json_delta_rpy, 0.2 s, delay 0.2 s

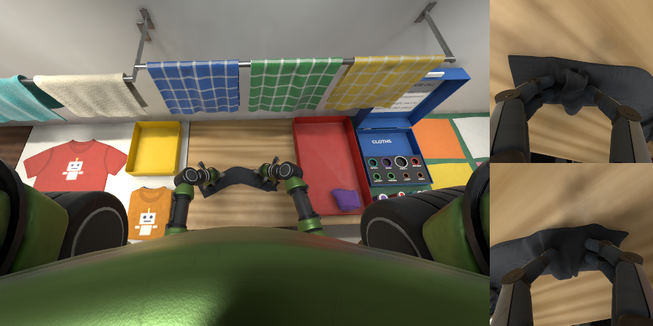R 366 -95 24, 4 9 -100, -42 -90 -10, 42, tips 0 -30 146, 12 29 146, -12 28 147. L 345 145 23, 4 -8 -100, 50 -86 9, 45, tips 0 29 146, 12 -34 146, -12 -32 146. Base. Head 0 69. Camera 87 0 956, 36 0 -93, 0 -100 0

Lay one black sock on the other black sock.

{"right": {"position": {"x": -2.0, "y": -4.7, "z": 0.6}, "rotation": {"roll": 0.5, "pitch": 0.0, "yaw": 0.0}, "grip": 0.44, "thumb": {"thumb_x": 0.0, "thumb_y": -1.8, "thumb_z": 0.0}, "index": {"index_x": 0.0, "index_y": 3.2, "index_z": -0.1}, "middle": {"middle_x": 0.0, "middle_y": 2.0, "middle_z": 0.0}}, "left": {"position": {"x": -3.1, "y": 4.5, "z": 0.8}, "rotation": {"roll": -0.2, "pitch": -0.2, "yaw": 0.0}, "grip": 0.48, "thumb": {"thumb_x": 0.0, "thumb_y": 1.0, "thumb_z": 0.0}, "index": {"index_x": 0.0, "index_y": -1.0, "index_z": -0.1}, "middle": {"middle_x": 0.0, "middle_y": -1.0, "middle_z": 0.0}}}
